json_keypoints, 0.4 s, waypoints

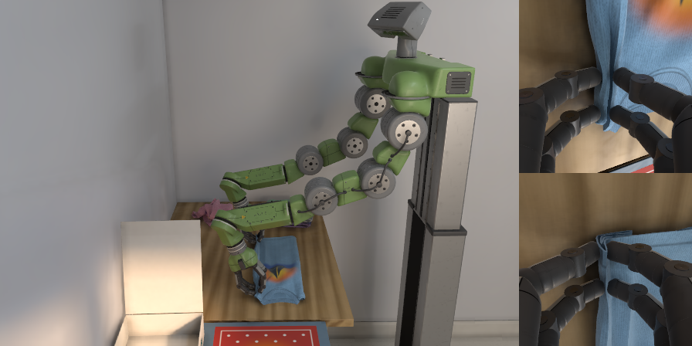R 510 -183 25, -37 0 -93, -93 0 37, 1, tips 18 -10 145, 18 7 144, -18 8 144, -18 -8 144. L 511 174 26, -37 0 -93, -93 0 37, 8, tips 19 13 146, 18 -11 145, -18 -12 146, -18 12 146. Base. Camera 498 1551 910, 0 -94 -33, -100 0 -1
{"right": {"points": [554.4, -182.9, 136.8, 519.6, -182.7, 21.5, 500.3, -182.8, 29.2], "thumb": [18.1, -9.8, 144.8], "index": [18.4, 6.9, 143.8], "middle": [-18.4, 8.3, 144.3], "ring": [-18.4, -8.3, 144.4]}, "left": {"points": [555.4, 173.5, 137.7, 497.6, 173.8, 31.6, 524.0, 173.7, 21.0], "thumb": [18.7, 13.2, 145.8], "index": [18.4, -11.3, 145.5], "middle": [-18.4, -11.7, 145.6], "ring": [-18.4, 11.7, 145.6]}, "base": [0.0, 0.0, 0.000]}

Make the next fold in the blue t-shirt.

{"right": {"points": [555.9, -183.0, 139.3, 533.0, -182.8, 19.3, 489.8, -182.9, 36.5], "thumb": [18.1, -19.6, 146.1], "index": [18.4, 19.6, 146.8], "middle": [-18.4, 18.7, 146.4], "ring": [-18.4, -18.9, 146.6]}, "left": {"points": [557.2, 173.9, 139.6, 490.6, 174.2, 37.0, 534.3, 174.0, 19.4], "thumb": [18.7, 20.9, 146.5], "index": [18.4, -20.8, 146.8], "middle": [-18.4, -21.6, 146.6], "ring": [-18.4, 20.7, 146.7]}}
